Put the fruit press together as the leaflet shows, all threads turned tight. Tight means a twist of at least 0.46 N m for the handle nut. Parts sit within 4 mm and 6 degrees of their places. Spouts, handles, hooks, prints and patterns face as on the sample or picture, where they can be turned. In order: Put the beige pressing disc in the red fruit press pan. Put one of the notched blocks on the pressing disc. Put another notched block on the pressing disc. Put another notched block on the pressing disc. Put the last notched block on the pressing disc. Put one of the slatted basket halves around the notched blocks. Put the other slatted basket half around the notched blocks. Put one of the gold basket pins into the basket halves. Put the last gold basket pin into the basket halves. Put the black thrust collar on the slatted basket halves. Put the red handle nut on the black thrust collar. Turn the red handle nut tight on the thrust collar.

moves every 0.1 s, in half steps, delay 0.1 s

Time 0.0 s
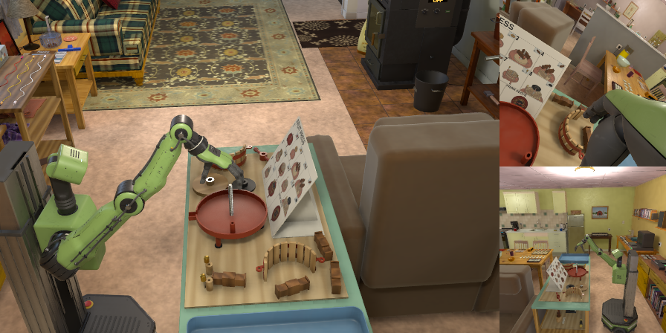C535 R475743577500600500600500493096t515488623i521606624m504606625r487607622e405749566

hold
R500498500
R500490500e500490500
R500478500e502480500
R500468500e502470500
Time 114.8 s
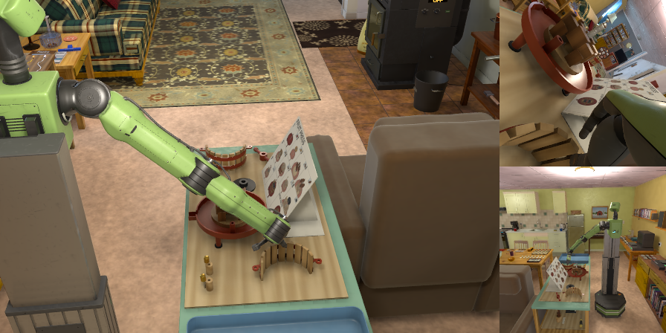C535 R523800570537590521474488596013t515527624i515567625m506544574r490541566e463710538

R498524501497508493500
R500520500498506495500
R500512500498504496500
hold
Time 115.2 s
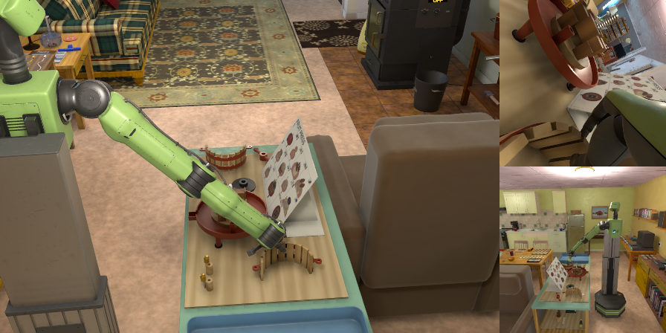C535 R523806570543589519478490597013t515527624i515567625m506544574r490541566e460714540

R500500500
Rt500504500i500496500
Rt500505500i500495500
Ri500495500
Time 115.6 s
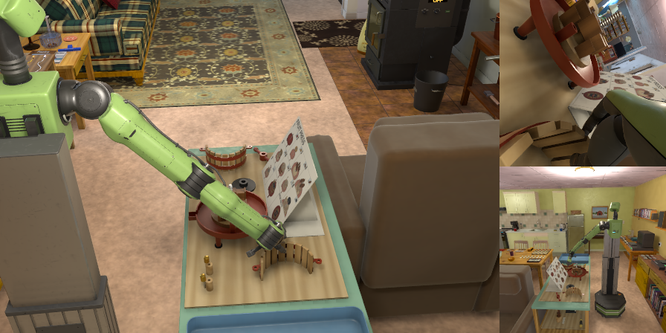C535 R523806570543588518479490597010t515529624i515565626m506544574r490541566e460714540

Rt500504500i500494500
Rt500503500i501495500
Rt500503500i501494500
Rt500504500i501494500
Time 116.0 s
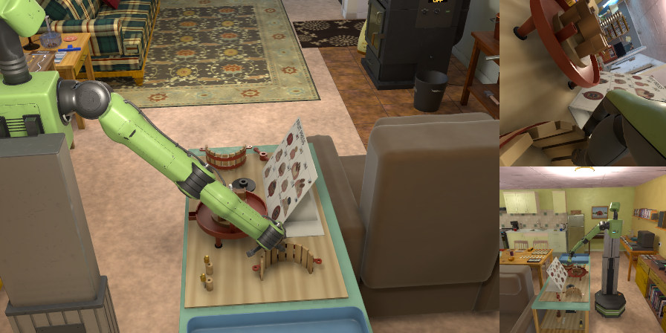C535 R523806570543588518479490597002t515534624i516559626m506544574r490541566e460714540

Rt500504500i500499499
Rt500504499i501493498
Rt501517494i503480492m500500498r500500497
Rt503527487i506469485m500500497
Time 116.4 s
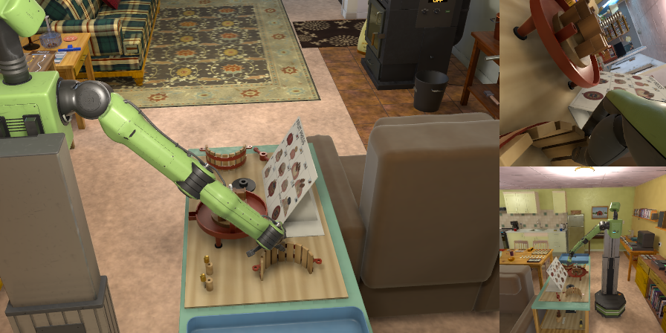C535 R523806570543588518479490597000t515536624i516557626m506544574r490541566e460714540

Rt504531484i507467481m500500497r500500497
Rt504532484i507467481m500500497r500500497
Ri507467482m500500497r500500497
Rm500500497r500500497
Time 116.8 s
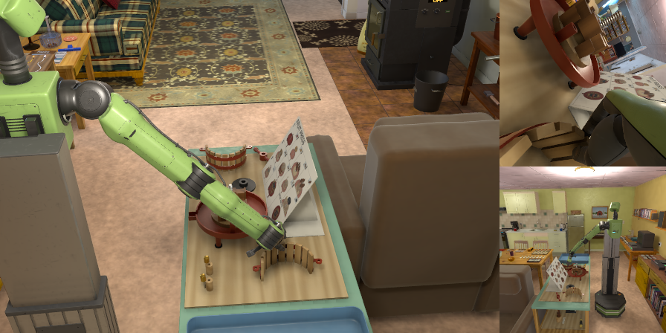C535 R523806570543588518479490597000t515536624i516555625m506544570r490541561e460714540

Rm500500497r500500497
hold
Rm500500497r500501497
hold
R500492500500496500500m500500497
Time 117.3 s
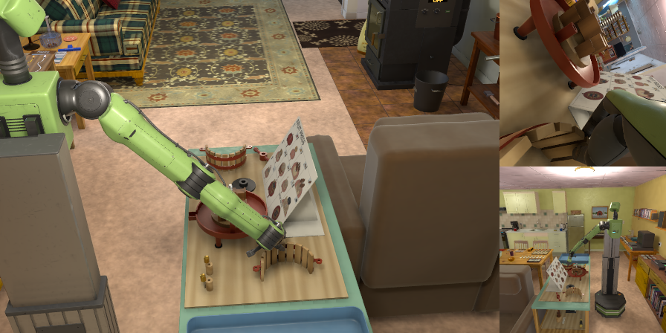C535 R523806570543588518479490597000t515536624i516555626m506544566r490541558e460714540

R500482500500490500500r500501499
R502470499500484500500
R502462499498478501500m500501499r500501499
R509464511495488502500
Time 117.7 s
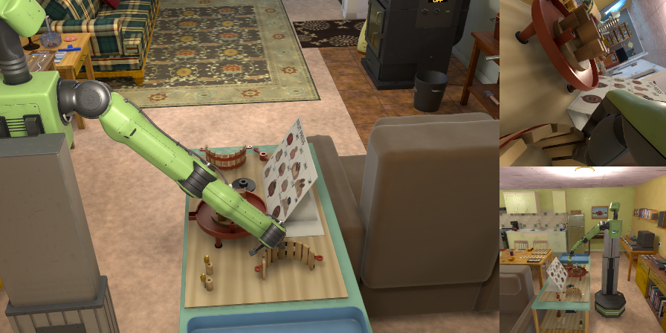C535 R523803570542588521473490596000t515536624i516555626m506544564r490542556e462712538

R520480530490512507500
R529492544488530508500
R528496547486536504500
R525494541488538503500
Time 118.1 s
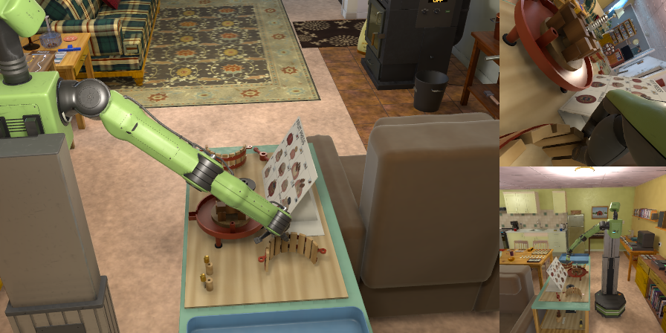C535 R527799575539591514477495597000t515536624i516555626m506545563r490543556e466705536

R519492533489538500500
R514490527491538500500
R509488520493538499500
R505486515492540497500
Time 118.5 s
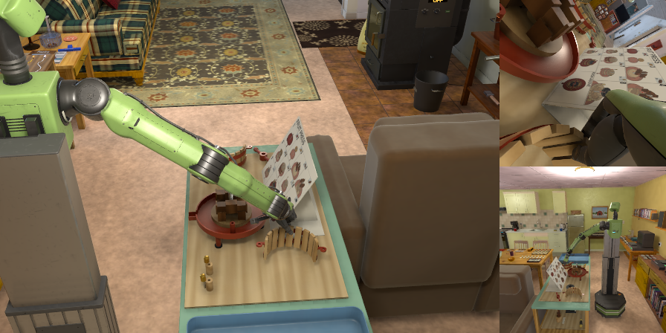C535 R531797582538592494508503600000t515536624i516555626m506545563r490543556e471697537

R497486508492540497500
R489484500494538496500
R482482490496538495500
R473480484495538494500
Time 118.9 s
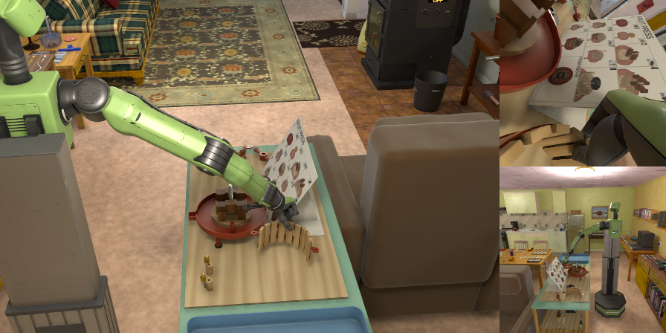C535 R531795583537591481532507594000t515536624i516555626m506545563r490543556e473692537

R459478477497538493500
R442478469497538493500
R425476461498536490500
R411474459498530490500
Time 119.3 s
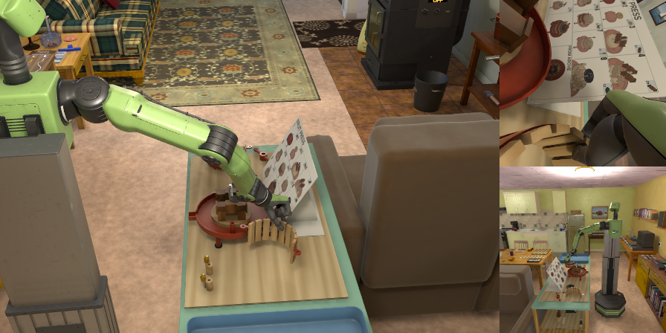C535 R523791579534589469557507582000t515536624i516555626m506545563r490543556e477684537

R399472462496522491500
R395472471497516493500
R391470483498512495500
R394466504500510496500
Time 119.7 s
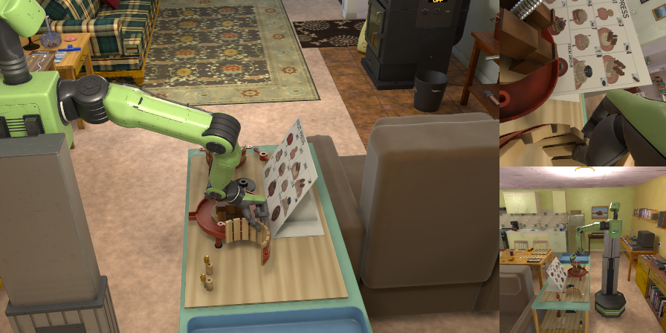C535 R503785572534586462571503571000t515536624i516555626m506545563r490543556e479677539

R400460526503510497500
R410452543506512495500
R423446559510514493500
R436442571510514493500
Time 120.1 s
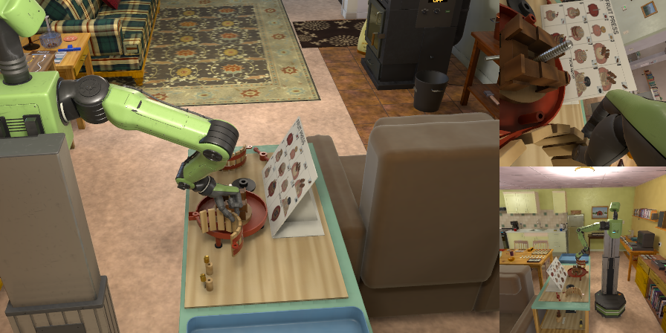C535 R483777577535586462576498565000t516536624i516555626m506545563r490543556e477682535

R449440580511514495500
R460440586509512496500
R473440591507510497500
R488442595503508497500
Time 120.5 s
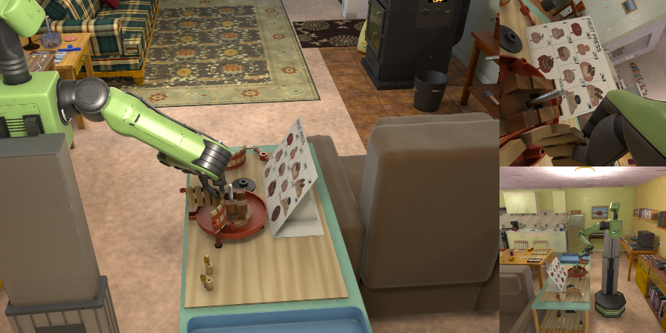C535 R471764593535587466582490557000t516536624i516555626m506545563r490543556e471697536

R505446599501508497500
R526458596499512498500
R552472591495520498500
R576494571493528499500
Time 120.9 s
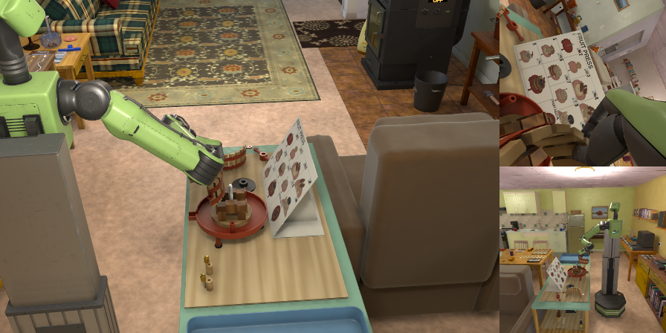C535 R472754613534587464585488551000t515536624i516554626m506545563r490543556e465710550

R591516546494534501500
R600532518493536499500
R604538497495536498500
R597534482496534495500
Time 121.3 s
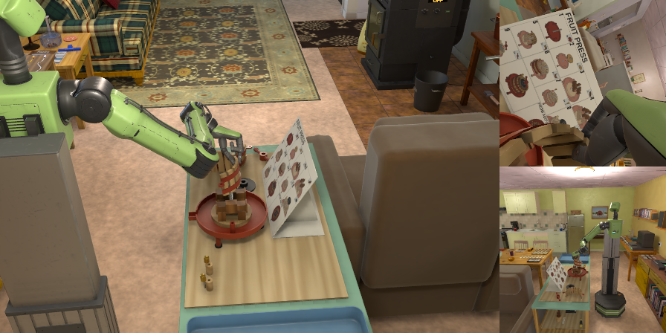C535 R492757623522584450596491527000t516536624i516554626m506545563r490543556e461713567

R581526476496528495500
R557516481498518496500
R528506489
hold
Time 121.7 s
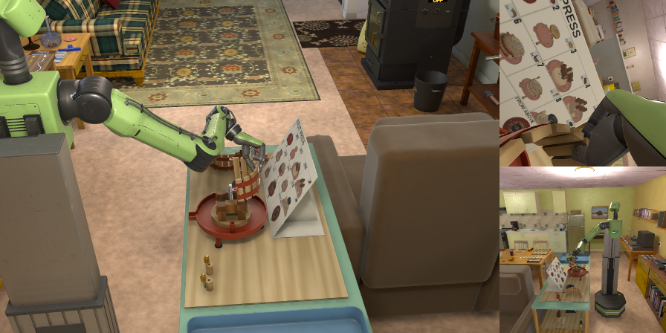C535 R505762620514582445599490511000t516536624i516554626m506545563r490543556e461712571

hold
hold
R499502498498496501500
R501508497498494501500
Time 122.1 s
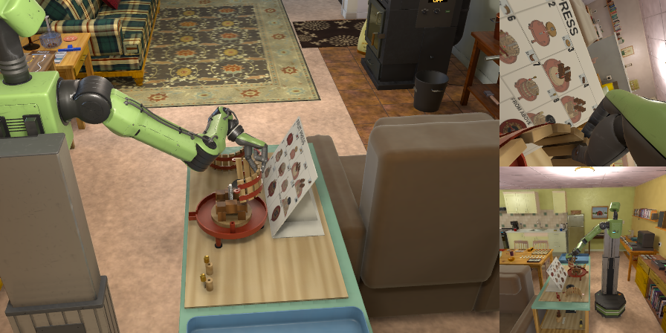C535 R506762619515582445599489510000t516536624i516554626m506545563r490543556e461712570

R502518495501496502500
R501526497
R499530498503500503500
R500530500503500503500
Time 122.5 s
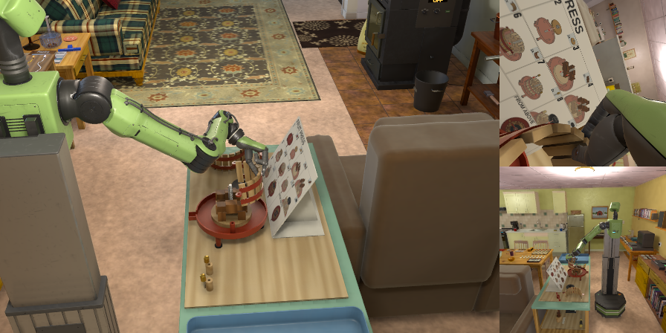C535 R507767618515583446599490513000t516536624i516554626m506545563r490543556e460713569

R501532497503500503500
R501532497503500503500
R501532497503500503500
R501530497504500505500
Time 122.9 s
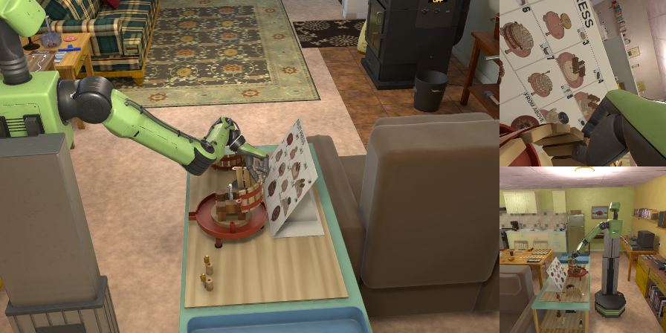C535 R507773617513584448599492513000t516536624i516554626m506545563r490543556e458715569

R501530497504500505500
R501530497
R502530499506500504500
R502528499
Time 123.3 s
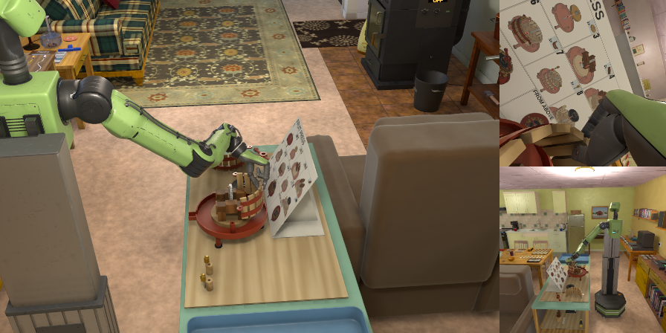C535 R507779617512585449599494512000t516536624i516554626m506545563r490543556e457717569

R501518497503502503500
hold
hold
hold
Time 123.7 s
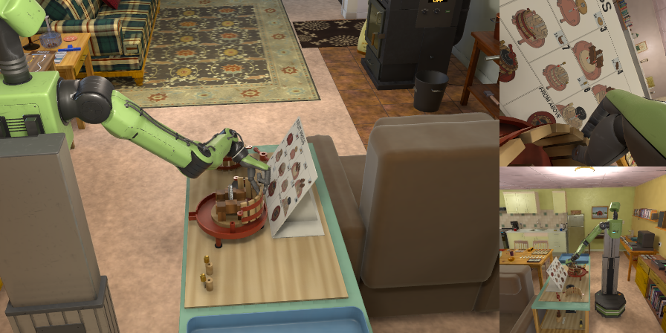C535 R508784616510587451599495511000t516536624i516554626m506545563r490543556e456718570

R498506501503500501500
R499514498505502502500
R497518497505504502500
R493516499505502502500t502533484i506469483
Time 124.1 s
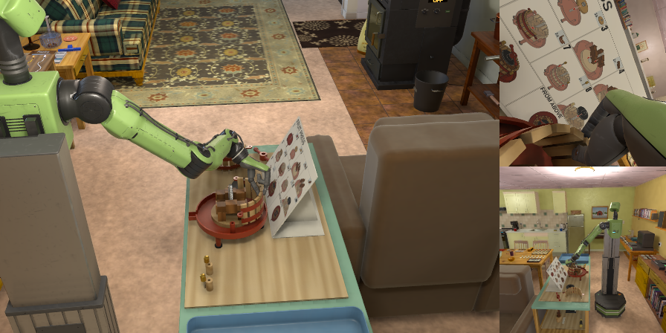C535 R508785616510588453599495511000t516536624i516554626m506545563r490543556e456718570

R487512499
R483508497503500501500
R481506497503500501500
R479506498503500501500
